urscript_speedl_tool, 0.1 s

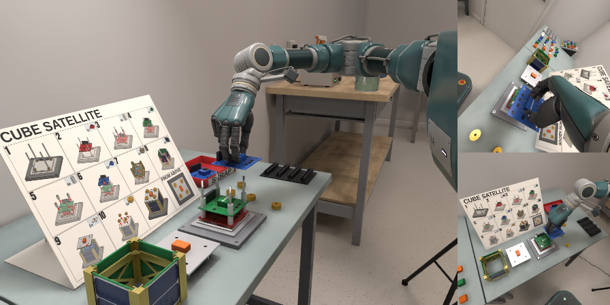R 18 261 780, 0 100 0, -48 0 -88, 25, tips 15 27 124, 24 67 125, 6 67 125, -10 42 56, -22 42 51. Base. Camera 420, 0 31 95, 100 1 0

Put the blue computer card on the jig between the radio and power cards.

speedl(in_tool([-0.028, 0.118, 0.048, 0.00, 0.00, 0.00]), a=5)
rq_move(228)
set_thumb([0.000, 0.000, 0.000])
set_index([0.000, 0.000, 0.000])
set_middle([0.000, 0.000, 0.000])
set_ring([0.000, 0.000, 0.000])
set_little([0.000, 0.000, 0.000])
set_base([0.000, 0.000, 0.00])
